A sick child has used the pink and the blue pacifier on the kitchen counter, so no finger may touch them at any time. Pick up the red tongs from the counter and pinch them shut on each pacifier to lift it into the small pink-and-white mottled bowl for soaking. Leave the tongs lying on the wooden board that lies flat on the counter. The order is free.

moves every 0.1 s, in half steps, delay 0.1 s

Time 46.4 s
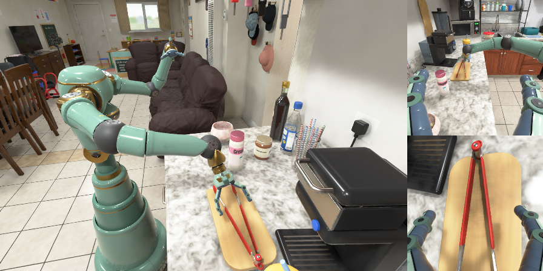C530 R517599343538576447408526471075t500456596i500543597e439555358 L465528487519507402402508481083t500550596i500451597e423578532

R478448528
R481458525
R486468518
hold
R496494501
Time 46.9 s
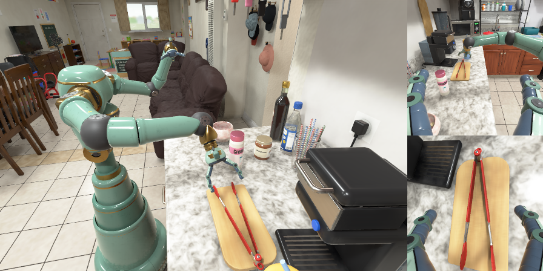C530 R513587350538576447408526471075t500457597i500543597e435550355 L465528487519507402402508481083t500550596i500451597e423578532

hold
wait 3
R498500500
hold
hold
hold
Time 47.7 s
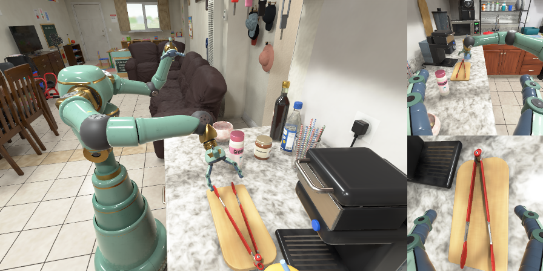C530 R513587350538576447408526471075t500457597i500543597e435550355 L465528487519507402402508481083t500550596i500451597e423578532

hold
hold
hold
hold
hold
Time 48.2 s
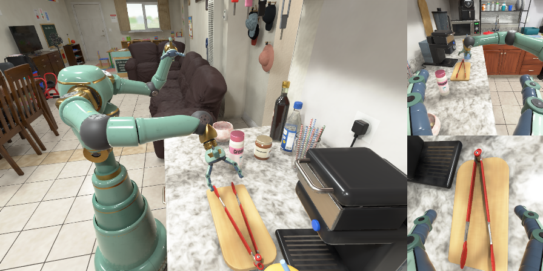C530 R513587350538576447408526471075t500457597i500543597e435550355 L465528487519507402402508481083t500550596i500451597e423578532

hold
hold
hold
hold
hold
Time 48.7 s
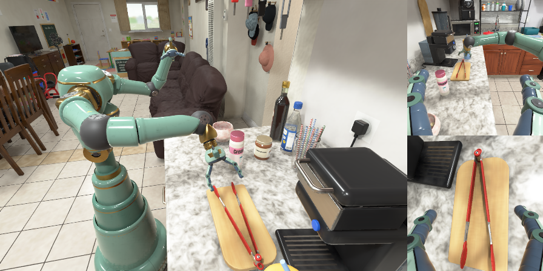C530 R513587350538576447408526471075t500457597i500543597e435550355 L465528487519507402402508481083t500550596i500451597e423578532

done
